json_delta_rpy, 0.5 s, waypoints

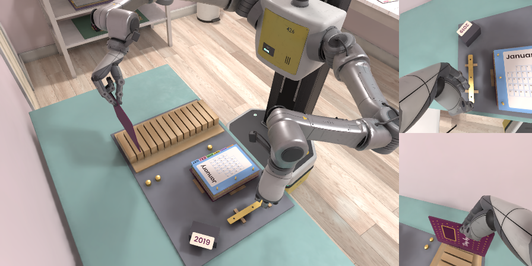R 842 -53 229, 7 53 -85, 99 -13 0, 0, tips 18 46 133, 18 58 135, 7 47 70, -11 45 62. L 634 402 94, -51 -23 -83, -75 -36 56, 32, tips 15 -27 134, 25 -75 135, 7 -75 135, -11 -44 71. Base. Camera 1092 633 853, -43 -51 -75, -77 64 1

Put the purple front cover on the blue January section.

{"right": {"position": {"x": -24.1, "y": 26.5, "z": 79.1}, "rotation": {"roll": 7.2, "pitch": 6.9, "yaw": -7.9}, "thumb": {"thumb_x": 5.8, "thumb_y": 39.9, "thumb_z": -24.4}, "index": {"index_x": 9.4, "index_y": -39.5, "index_z": -27.4}, "middle": {"middle_x": 0.0, "middle_y": 1.0, "middle_z": -2.1}, "ring": {"ring_x": 0.0, "ring_y": 0.6, "ring_z": -0.9}}, "left": {"position": {"x": 0.0, "y": -0.1, "z": 0.0}, "thumb": {"thumb_x": -0.1, "thumb_y": 0.1, "thumb_z": -0.4}, "index": {"index_x": 0.0, "index_y": -0.2, "index_z": 0.0}, "middle": {"middle_x": 0.0, "middle_y": -0.8, "middle_z": 0.2}, "ring": {"ring_x": 0.0, "ring_y": -0.4, "ring_z": 0.2}}, "base": {"forward": -0.1, "left": -0.1, "turn_left": 0.0}}
